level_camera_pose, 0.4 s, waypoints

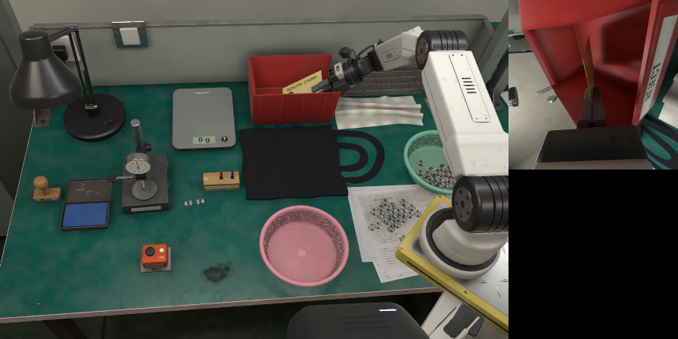R 211 967 962, -79 61 -3, 61 79 3, 0. Camera 1806, 3 81 58, 100 -4 0
R553742490421561497561579503000

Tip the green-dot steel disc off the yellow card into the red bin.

R551739490428569497569572503000
